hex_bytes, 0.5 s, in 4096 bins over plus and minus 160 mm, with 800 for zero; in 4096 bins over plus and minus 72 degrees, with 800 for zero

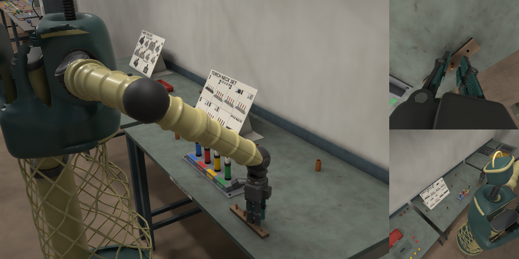R 165 910 1190, -1 100 0, -51 0 -86, 25. Base. Camera 957, -2 43 90, 100 5 0

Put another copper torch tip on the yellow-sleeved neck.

8017FD8957FB800800CCC800800800
